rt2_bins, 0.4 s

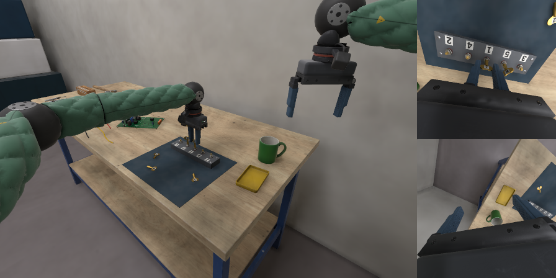R 644 -271 324, 0 0 -100, 0 100 0, 110. L 948 51 73, 0 0 -100, 66 75 0, 27. Camera 155 -3 518, 87 -1 -48, -1 -100 0

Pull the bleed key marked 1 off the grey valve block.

0 128 128 128 128 128 128 0 128 128 137 128 128 128 255
